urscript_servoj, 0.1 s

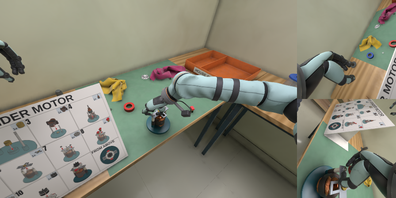R joints 85 59 -73 106 107 -54 -12, 510 -69 93, 20 -2 -98, 7 100 -1, 10, tips 14 23 90, 14 56 92, 5 37 63. L joints 126 97 -88 116 118 -94 82, 484 307 327, 0 0 -100, -99 -12 0, 23, tips 13 -22 104, 20 -57 105, 5 -57 106. Torso joints 201. Base. Camera 176 -8 506, 72 -8 -69, -10 -99 2
servoj([1.4771, 1.0239, -1.2706, 1.8540, 1.8590, -0.9439, -0.2096]) # right
rq_move(223) # right
set_thumb([0.014, 0.023, 0.090]) # right
set_index([0.014, 0.056, 0.092]) # right
set_middle([0.005, 0.037, 0.063]) # right
servoj([2.2047, 1.6852, -1.5371, 2.0269, 2.0640, -1.6350, 1.4361]) # left
rq_move(183) # left
set_thumb([0.013, -0.022, 0.104]) # left
set_index([0.020, -0.057, 0.105]) # left
set_middle([0.005, -0.057, 0.106]) # left
set_torso([0.201])
set_base([0.000, 0.000, 0.0000])

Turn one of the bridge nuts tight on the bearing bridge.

servoj([1.4514, 1.0057, -1.2353, 1.8010, 2.0027, -0.9836, -0.4256]) # right
set_index([0.014, 0.055, 0.091]) # right
set_middle([0.005, 0.037, 0.062]) # right
servoj([2.2055, 1.6863, -1.5369, 2.0283, 2.0647, -1.6361, 1.4369]) # left
set_base([0.000, 0.000, -0.0002])
